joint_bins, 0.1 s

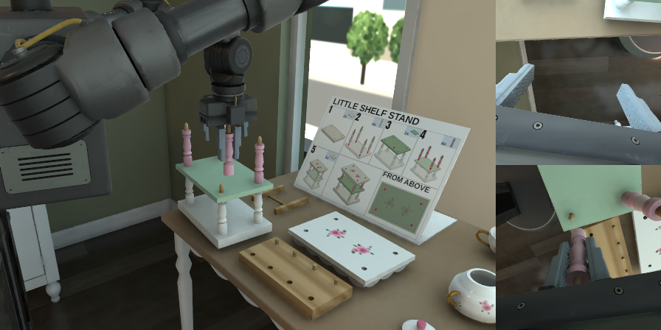R joints 114 2 -101 119 -70 16 -68, 394 -16 238, -1 0 -100, 100 9 -1, 21. L joints 106 51 -115 106 -65 13 -126, 510 334 159, -1 -20 -98, -100 0 1, 110. Torso joints 738. Base. Camera 110 -825 567, 35 86 -38, 93 -37 1

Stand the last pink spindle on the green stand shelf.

127 129 127 127 128 128 126 2 128 127 128 127 128 128 128 255 128 128 128 128
